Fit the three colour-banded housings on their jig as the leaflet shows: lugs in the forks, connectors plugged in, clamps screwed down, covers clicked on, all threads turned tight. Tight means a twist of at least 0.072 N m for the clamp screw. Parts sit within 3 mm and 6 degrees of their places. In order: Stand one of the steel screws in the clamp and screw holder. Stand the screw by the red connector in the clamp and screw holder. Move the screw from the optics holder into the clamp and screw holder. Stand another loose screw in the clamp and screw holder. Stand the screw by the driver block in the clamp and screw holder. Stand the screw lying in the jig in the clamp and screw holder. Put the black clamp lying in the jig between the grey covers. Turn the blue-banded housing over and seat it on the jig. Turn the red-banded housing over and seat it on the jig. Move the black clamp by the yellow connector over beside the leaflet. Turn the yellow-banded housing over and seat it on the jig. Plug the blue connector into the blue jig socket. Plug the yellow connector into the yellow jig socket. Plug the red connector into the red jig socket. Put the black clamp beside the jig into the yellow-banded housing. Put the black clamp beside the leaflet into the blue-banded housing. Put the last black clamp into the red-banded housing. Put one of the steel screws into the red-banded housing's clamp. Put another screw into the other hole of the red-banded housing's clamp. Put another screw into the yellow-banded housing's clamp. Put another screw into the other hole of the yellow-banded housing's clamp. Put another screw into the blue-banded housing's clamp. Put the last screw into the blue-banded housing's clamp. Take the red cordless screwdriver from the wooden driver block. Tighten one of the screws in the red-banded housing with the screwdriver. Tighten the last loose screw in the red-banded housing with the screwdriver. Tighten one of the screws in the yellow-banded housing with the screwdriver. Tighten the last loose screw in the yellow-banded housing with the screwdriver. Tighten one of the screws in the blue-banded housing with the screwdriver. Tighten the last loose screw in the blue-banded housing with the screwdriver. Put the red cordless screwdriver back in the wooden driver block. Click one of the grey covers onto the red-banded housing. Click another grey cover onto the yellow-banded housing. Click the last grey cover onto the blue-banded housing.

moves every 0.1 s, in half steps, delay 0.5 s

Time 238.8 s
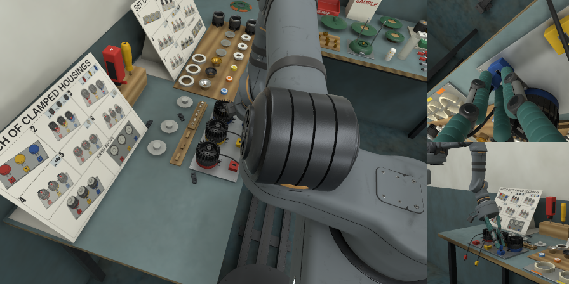C551 R549672414514586549475551417016e538550372

hold
hold
hold
hold
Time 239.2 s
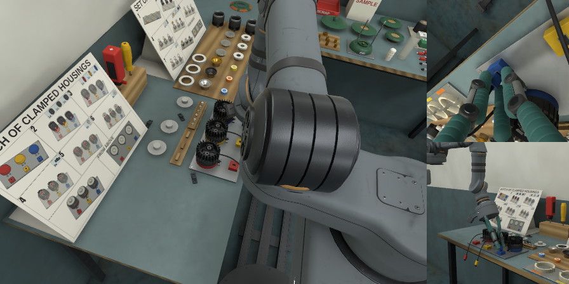C551 R549673414514586549476551418016e538551372

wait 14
R500508500497500501500
R500504500
R500502500496502502511
hold
hold
hold
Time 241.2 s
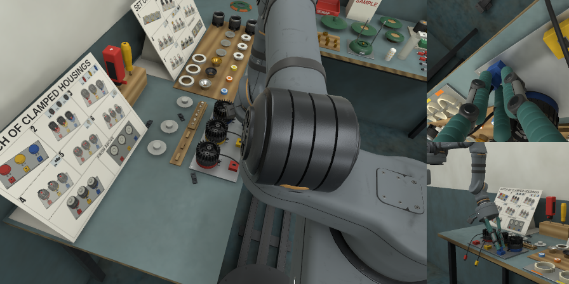C551 R549673414514586549475551417016e538551372

R499496497
R496478488
R494456477
R493444471500498500500
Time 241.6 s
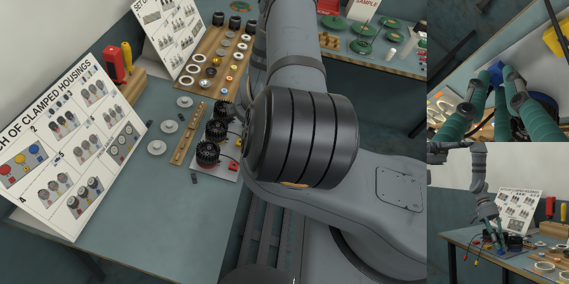C551 R549674414513587548474549417025e538551372

R493438474497494498503
R497424483488478492500
R500412488480458487500
R515418474475444484500
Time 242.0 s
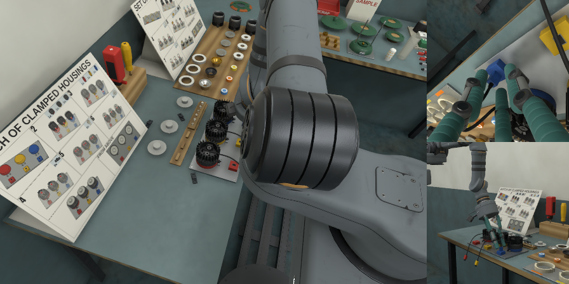C551 R548669412513587548474549417027e538546370

R534436453472436484500
R550470435473436487500
R558506426475436491500
R545548439476434493500e577524536
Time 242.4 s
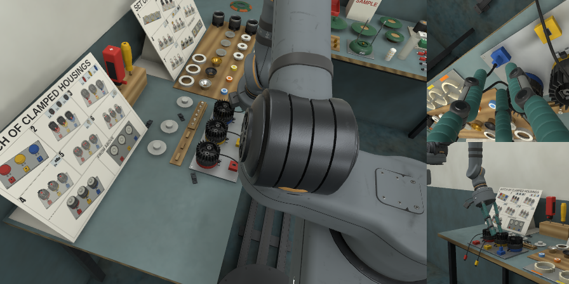C551 R547652407510590543491544411030e538528365

R528580461477434495500e562560558
R513600480479436496500
R503606492481440500500
R498608496484442502500
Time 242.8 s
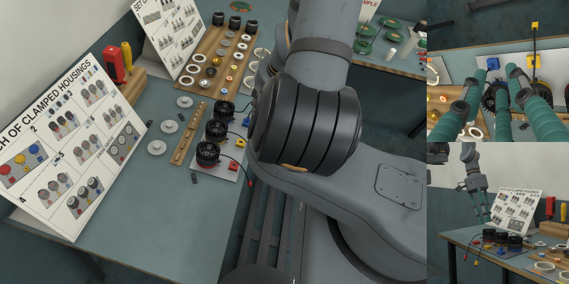C551 R557645394503596528538525411030e551516363

R499602497486444503500
R499584497491454503500
R501562498493466503500
R500532500496482502500
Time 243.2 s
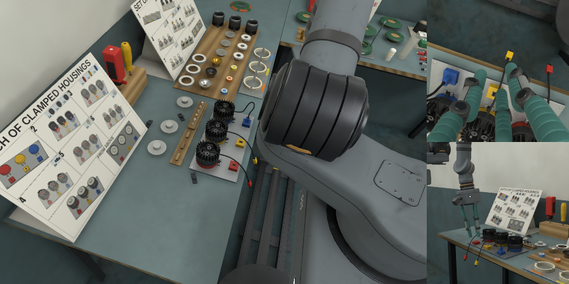C551 R561662389497599514573512433030e560528372

hold
hold
hold
R498516499
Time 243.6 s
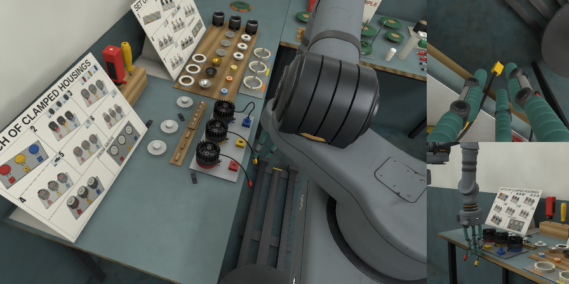C551 R560684388491600501594509467030e566552386

R498532499
R498534499
R500526500
R500514500
